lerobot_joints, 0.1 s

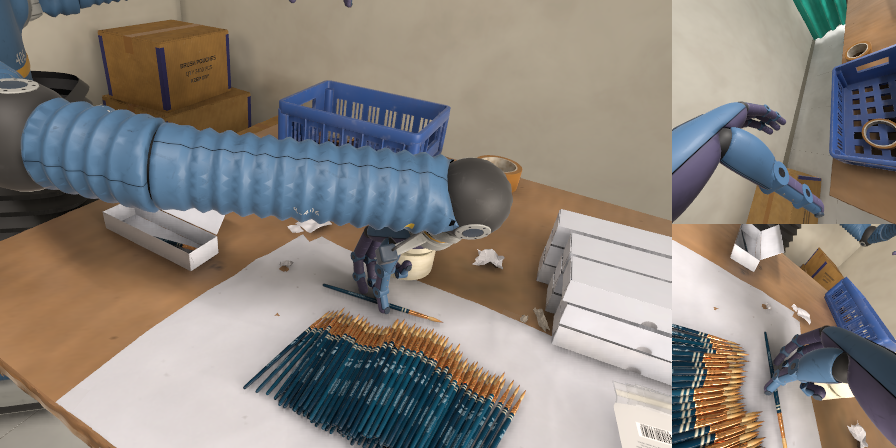R joints 97 60 -91 48 124 -105 -112, 753 -732 15, -5 -1 -100, -24 97 0, 19, tips 14 25 144, 23 69 142, 6 49 142, -8 24 72. L joints 107 24 -70 93 63 -98 63, 804 -2 319, 0 0 -100, -100 0 0, 116, tips 15 27 139, 23 -111 142, 6 -111 142, -10 -112 137. Torso joints 218. Camera 542 -1211 456, 23 82 -53, 97 -23 7
{"right_j1.pos": 97.4, "right_j2.pos": 60.2, "right_j3.pos": -90.9, "right_j4.pos": 47.9, "right_j5.pos": 123.8, "right_j6.pos": -104.8, "right_j7.pos": -111.9, "right_grip.pos": 17, "right_thumb_x.pos": 14.4, "right_thumb_y.pos": 25.0, "right_thumb_z.pos": 144.3, "right_index_x.pos": 23.1, "right_index_y.pos": 69.1, "right_index_z.pos": 142.1, "right_middle_x.pos": 5.6, "right_middle_y.pos": 49.4, "right_middle_z.pos": 142.4, "right_ring_x.pos": -8.2, "right_ring_y.pos": 23.5, "right_ring_z.pos": 71.7, "left_j1.pos": 107.4, "left_j2.pos": 23.7, "left_j3.pos": -70.0, "left_j4.pos": 92.8, "left_j5.pos": 63.4, "left_j6.pos": -97.7, "left_j7.pos": 62.6, "left_grip.pos": 100, "left_thumb_x.pos": 15.2, "left_thumb_y.pos": 26.8, "left_thumb_z.pos": 138.8, "left_index_x.pos": 23.0, "left_index_y.pos": -110.9, "left_index_z.pos": 142.2, "left_middle_x.pos": 6.0, "left_middle_y.pos": -110.9, "left_middle_z.pos": 142.1, "left_ring_x.pos": -10.5, "left_ring_y.pos": -111.6, "left_ring_z.pos": 137.4, "t1.pos": 218.4}

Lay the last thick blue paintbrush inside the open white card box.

{"right_j1.pos": 97.3, "right_j2.pos": 60.2, "right_j3.pos": -90.9, "right_j4.pos": 47.8, "right_j5.pos": 123.8, "right_j6.pos": -104.8, "right_j7.pos": -111.9, "right_grip.pos": 10, "right_thumb_x.pos": 16.7, "right_thumb_y.pos": 35.1, "right_thumb_z.pos": 143.3, "right_index_x.pos": 23.1, "right_index_y.pos": 69.0, "right_index_z.pos": 142.1, "right_middle_x.pos": 6.6, "right_middle_y.pos": 48.4, "right_middle_z.pos": 141.4, "right_ring_x.pos": -8.2, "right_ring_y.pos": 23.6, "right_ring_z.pos": 71.7, "left_j1.pos": 107.4, "left_j2.pos": 23.7, "left_j3.pos": -70.0, "left_j4.pos": 92.8, "left_j5.pos": 63.4, "left_j6.pos": -97.7, "left_j7.pos": 62.6, "left_grip.pos": 100, "left_thumb_x.pos": 15.2, "left_thumb_y.pos": 26.8, "left_thumb_z.pos": 138.8, "left_index_x.pos": 23.0, "left_index_y.pos": -110.9, "left_index_z.pos": 142.2, "left_middle_x.pos": 6.0, "left_middle_y.pos": -110.9, "left_middle_z.pos": 142.1, "left_ring_x.pos": -10.5, "left_ring_y.pos": -111.6, "left_ring_z.pos": 137.4, "t1.pos": 218.3}
